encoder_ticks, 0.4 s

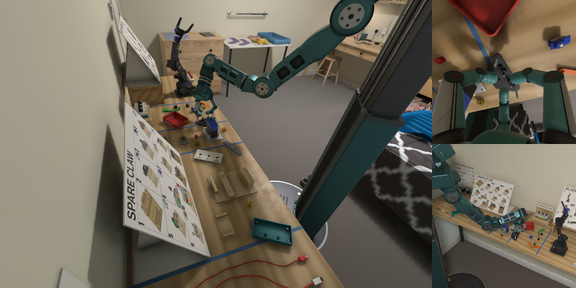R joints 4 32 76 41 -101 104, 556 40 45, 0 0 -100, -13 -99 0, 26, tips 0 -21 136, 18 11 136, -18 10 137. Torso joints 670. Base. Camera 190 814 565, 27 -72 -64, -92 -38 5
2090,2408,2908,2511,900,3232,26,0,-21,136,18,11,136,-18,10,137,670,0,0,2048

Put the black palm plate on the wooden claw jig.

2090,2397,2829,2503,970,3171,26,0,-21,136,18,10,137,-18,10,137,670,0,0,2048
